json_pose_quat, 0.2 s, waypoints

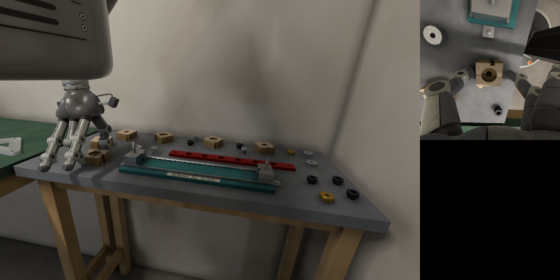R 320 256 31, 1 -16 -99, -93 -37 5, 70, tips 0 -48 176, 30 125 157, 0 46 178, -30 125 157. Base. Camera 15 -262 268, 85 41 -33, 45 -89 5
{"arm": {"position": [0.320, 0.256, 0.031], "rotation": [0.064, 0.826, -0.558, 0.047], "gripper": 0.070, "thumb": [0.000, -0.048, 0.176], "index": [0.030, 0.125, 0.157], "middle": [0.000, 0.046, 0.178], "ring": [-0.030, 0.125, 0.157]}, "base": [0.000, 0.000, 0.000]}

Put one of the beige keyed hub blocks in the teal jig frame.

{"arm": {"gripper": 0.053, "thumb": [0.000, -0.038, 0.176], "middle": [0.000, 0.036, 0.178]}}
